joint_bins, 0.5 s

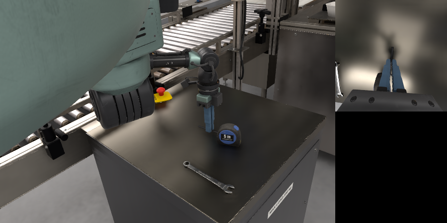R joints -70 82 99 104 -81 -83 48, 448 123 863, -1 -1 -100, 99 13 -1, 5. Torso joints 574. Camera -175 -388 1420, 56 65 -51, 71 -70 -10

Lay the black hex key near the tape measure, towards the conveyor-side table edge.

126 129 126 128 126 126 130 0 128
